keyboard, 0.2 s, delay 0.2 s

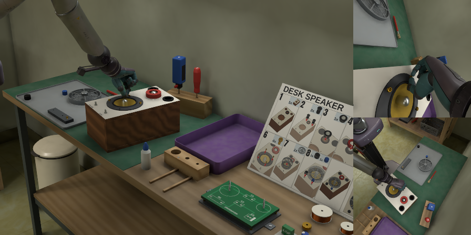R -172 688 1634, 38 93 -2, 16 -5 99, 0, tips 18 36 106, 19 54 108, 7 44 68, -10 41 60, -21 40 54. Base. Camera 821, 0 43 90, 100 -1 0

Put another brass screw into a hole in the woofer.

> z5 thumb 0 -2 0 index -1 2 0
